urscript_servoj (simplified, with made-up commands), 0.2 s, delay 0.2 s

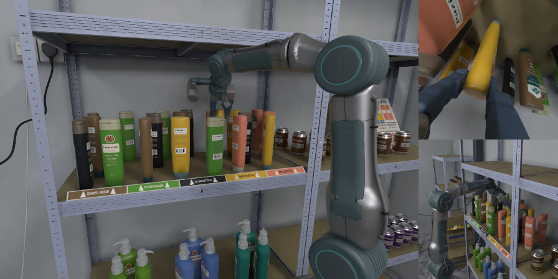R joints -22 1 90 -26 54 41, 589 125 1225, 67 -12 -74, 18 98 0, 39. Torso joints 43. Base. Camera -294 428 1333, 93 -30 -22, -30 -95 1
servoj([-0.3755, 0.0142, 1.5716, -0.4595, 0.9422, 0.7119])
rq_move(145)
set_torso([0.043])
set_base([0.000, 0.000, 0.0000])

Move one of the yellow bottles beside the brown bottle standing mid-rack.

servoj([-0.3654, -0.0010, 1.5879, -0.4075, 0.8977, 0.6151])
rq_move(173)
set_base([0.000, 0.000, -0.0001])
